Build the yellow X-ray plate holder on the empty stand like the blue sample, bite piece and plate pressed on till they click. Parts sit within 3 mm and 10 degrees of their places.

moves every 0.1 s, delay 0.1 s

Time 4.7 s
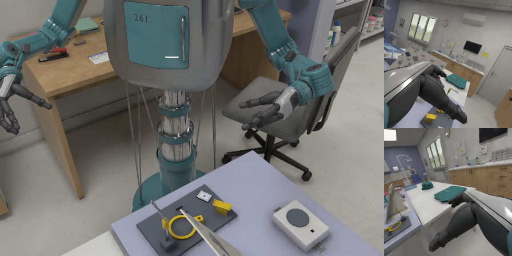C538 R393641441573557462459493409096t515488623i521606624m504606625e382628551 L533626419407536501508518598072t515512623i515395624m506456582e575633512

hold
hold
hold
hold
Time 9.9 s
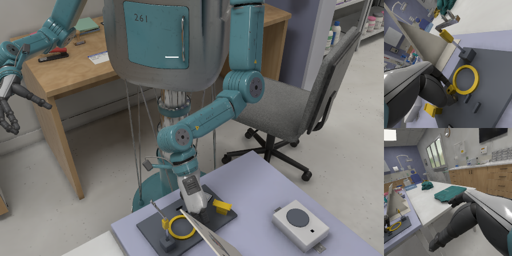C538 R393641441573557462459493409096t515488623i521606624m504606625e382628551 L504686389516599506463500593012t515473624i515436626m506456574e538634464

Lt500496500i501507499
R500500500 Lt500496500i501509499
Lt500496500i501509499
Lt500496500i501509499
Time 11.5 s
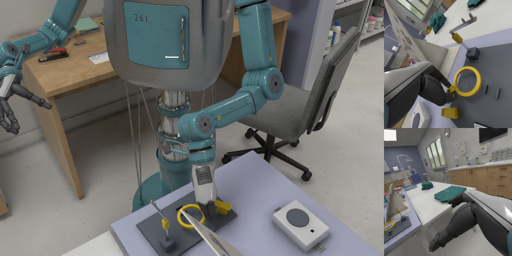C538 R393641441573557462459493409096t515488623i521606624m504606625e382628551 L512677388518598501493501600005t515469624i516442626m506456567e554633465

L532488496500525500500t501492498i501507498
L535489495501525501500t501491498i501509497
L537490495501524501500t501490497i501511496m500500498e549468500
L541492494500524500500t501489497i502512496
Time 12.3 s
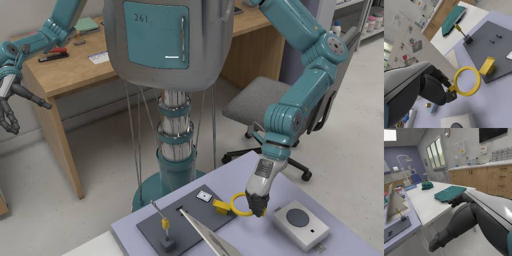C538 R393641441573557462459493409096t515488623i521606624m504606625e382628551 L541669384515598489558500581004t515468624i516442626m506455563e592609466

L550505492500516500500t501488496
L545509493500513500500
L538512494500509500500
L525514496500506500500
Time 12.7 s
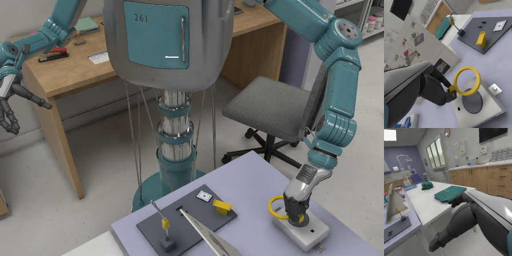C538 R393641441573557462459493409096t515488623i521606624m504606625e382628551 L565671380511598486578500562004t516467624i516442626m506456563e597602465

L515513498500504500500
L507508499
L502504500t501492498i502510497m500499499
L500502500t501495499i501507498m500499500
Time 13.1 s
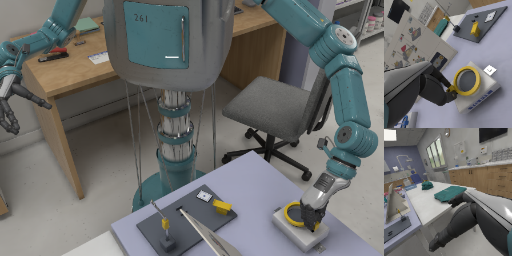C538 R393641441573557462459493409096t515488623i521606624m504606625e382628551 L572676378510598485582501557004t516467624i516442626m506456563e594605464

Lm500500501
Lm500501502
Lt500493498m500501502
hold
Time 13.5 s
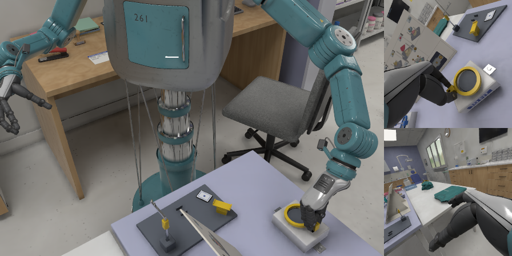C538 R393641441573557462459493409096t515488623i521606624m504606625e382628551 L573677378510598485582500557005t516468624i516442626m506455564e594605464

L500501499502500502500
L500503498504501504500
L500505498505501504500
L500506499504501503500
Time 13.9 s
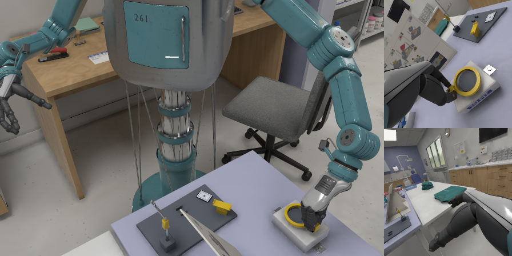C538 R393641441573557462459493409096t515488623i521606624m504606625e382628551 L572677378507599488582501557005t516468624i516442626m506456565e592606462

L500505500502501502500
L500504500
hold
hold
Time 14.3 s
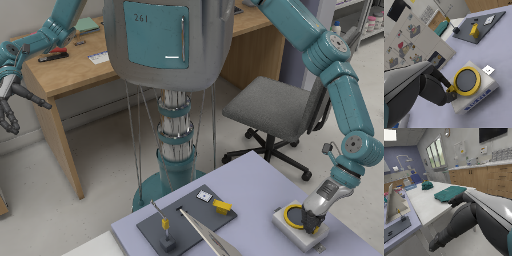C538 R393641441573557462459493409096t515488623i521606624m504606625e382628551 L572679378504600492583502556005t516468624i516442626m506456565e589608460

hold
L500500500t500497499i500503499
Lt500501500i500501500
L500499500i500499500
Lt500501500i500498500
Lt500502500i500498500
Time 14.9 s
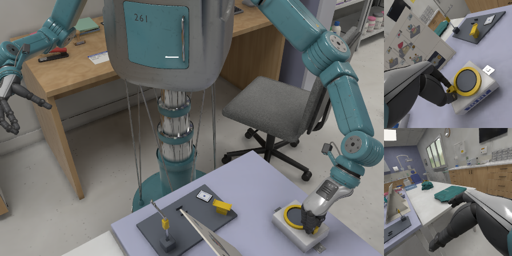C538 R393641441573557462459493409096t515488623i521606624m504606625e382628551 L572679378504600492583501556007t515470624i516441627m506456565e589608460

Lt500503500i499497500
L499496500t500508500i499490499m500501503
L498491500t500513500i500486499m500501505
L494482501t500510500m500500504
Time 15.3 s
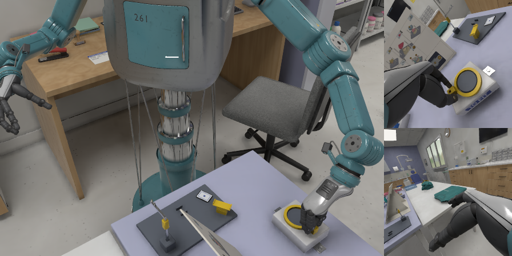C538 R393641441573557462459493409096t515488623i521606624m504606625e382628551 L572678378504600492583501556012t515473624i515437626m506456566e589607460

L488474501499500499500t500504500m500499504
L478469501498499499500i500498500m500500505
L469467500498499499500
L461469500498500498500
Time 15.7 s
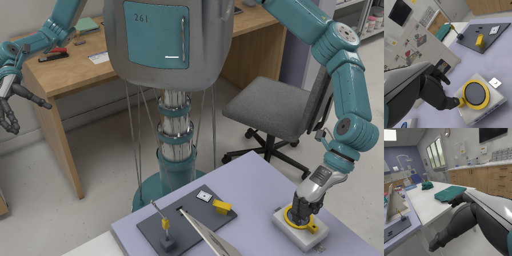C538 R393641441573557462459493409096t515488623i521606624m504606625e382628551 L565667378506599490582501557026t515482624i515425625m506456573e594602462

L455473499497500498500
L452478499497499498500
L450483499498499498500
L448487499498499498500
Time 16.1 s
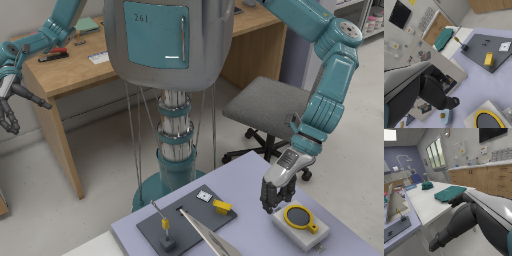C538 R393641441573557462459493409096t515488623i521606624m504606625e382628551 L546656378510598486582500557025t515481624i515425626m506457574e595600461

L447490499497499499500
L447493499497499498500
L447496499497500498500
L446498499497500498500
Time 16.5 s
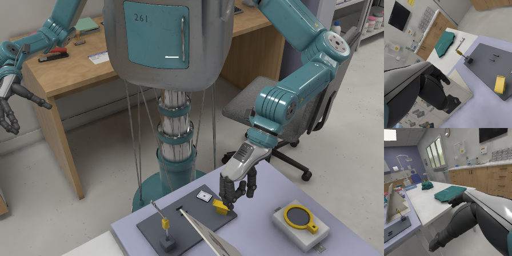C538 R393641441573557462459493409096t515488623i521606624m504606625e382628551 L527652378513598482581500559025t515481624i515425626m506457574e586605455

L447500499497499498500
L447501499497499498500
L448503499497499498500
L451505499497500497500
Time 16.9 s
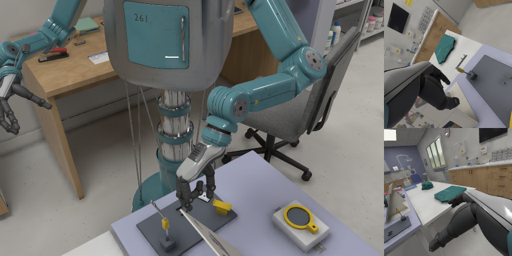C538 R393641441573557462459493409096t515488623i521606624m504606625e382628551 L502652377516596478580500560025t515481624i515425626m506457574e571612448

L455507499498500497500
L465508499498500498500
L475508499
L487506499499500500500
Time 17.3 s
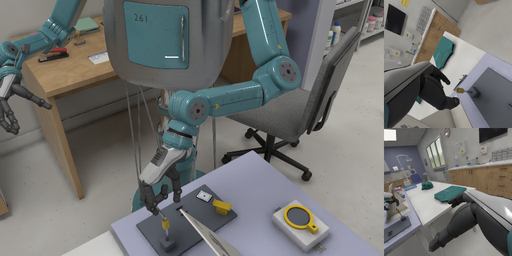C538 R393641441573557462459493409096t515488623i521606624m504606625e382628551 L486654376520595475580499560025t515481624i515425626m506457574e555615444

L495503499
L499502499
L500501500
hold
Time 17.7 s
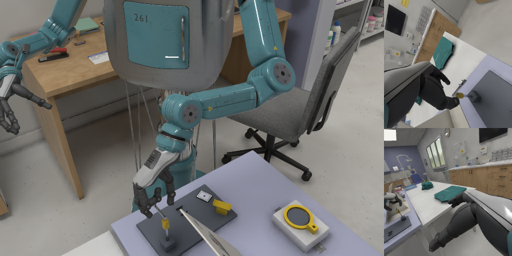C538 R393641441573557462459493409096t515488623i521606624m504606625e382628551 L482656376520595474580499560025t515481624i515425626m506457574e551616443

hold
L501503499t500494500i500505500
L502507498499500500500
L503513496i500505500
L504516495t500496500i500505500
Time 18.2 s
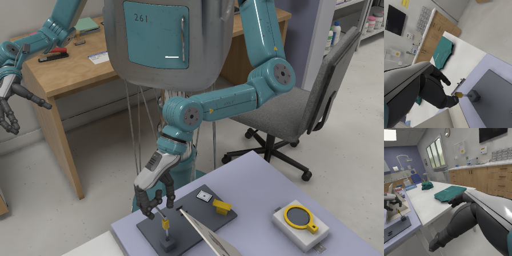C538 R393641441573557462459493409096t515488623i521606624m504606625e382628551 L482657376520594474580500560020t515477624i515429626m506457574e551617444

L504516495t500496500i500505500
L504515496t500496500i500506500
L503511497t500495500i500506500
L501507498t500495500i500506500
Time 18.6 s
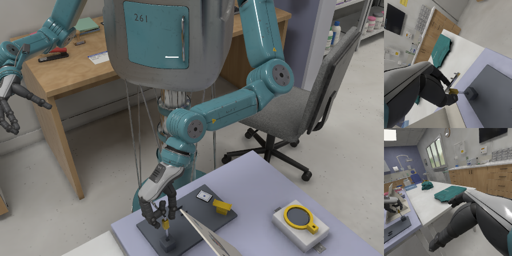C538 R393641441573557462459493409096t515488623i521606624m504606625e382628551 L484664373520594474580500560012t515472625i516435626m506457574e551618445

Li500506500
Lt499495500i500506500
Lt500495500i501506500
Lt500495500i501507500
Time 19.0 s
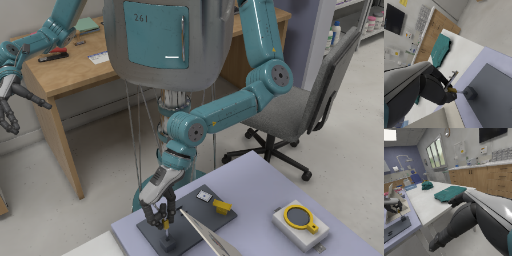C538 R393641441573557462459493409096t515488623i521606624m504606625e382628551 L484666373520594474580500560003t515467625i516441626m506457574e551618445

Lt501497499i501505498
Lt501493497i501509496m500500498
Lt501489496i502511495m500500497
Li502510496m500500497
